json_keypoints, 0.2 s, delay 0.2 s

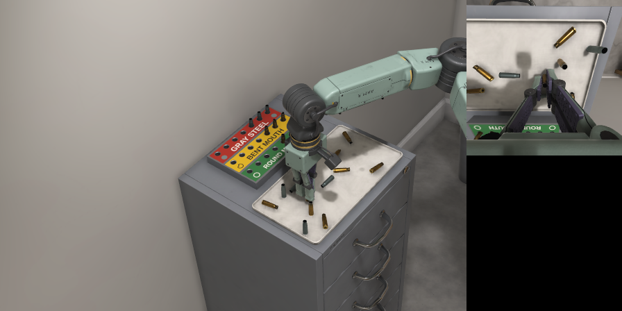R 657 73 820, 0 0 -100, 0 100 0, 8. Base. Camera -59 950 1998, 54 -50 -68, -74 -66 -10
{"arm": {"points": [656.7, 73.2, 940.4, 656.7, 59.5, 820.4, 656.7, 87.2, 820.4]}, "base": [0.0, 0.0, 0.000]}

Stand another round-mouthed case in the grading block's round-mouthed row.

{"arm": {"points": [705.2, 50.7, 983.5, 705.4, 38.4, 863.5, 705.3, 63.4, 863.6]}, "base": [-0.1, 0.0, 0.000]}
